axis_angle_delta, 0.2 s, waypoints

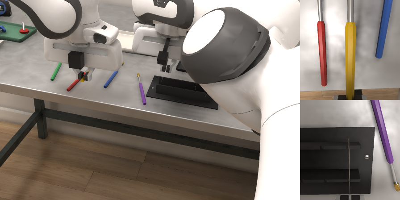R 793 -71 53, -6 0 -100, -7 100 0, 3. L 657 117 53, -1 -3 -100, 7 -100 3, 8. Camera -57 -245 516, 81 20 -56, 29 -95 8

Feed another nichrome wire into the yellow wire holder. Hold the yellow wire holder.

right position: -1.2 -0.5 2.3; rotation: 0.00 0.00 -1.00 4.7; gripper: 0.6
left position: -1.8 -0.6 3.2; rotation: -0.68 0.32 -0.66 8.1; gripper: 0.0
